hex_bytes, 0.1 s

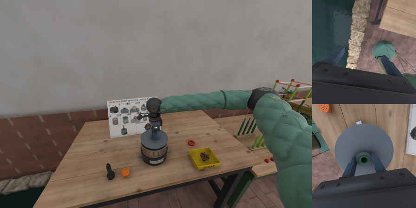R -9 475 524, 0 100 0, -20 0 98, 45. L -631 294 105, 0 100 0, 98 0 21, 110. Base. Camera 636, 0 44 90, 100 0 0

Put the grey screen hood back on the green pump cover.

7FE802854800800800ADD800800800800800800000800800800
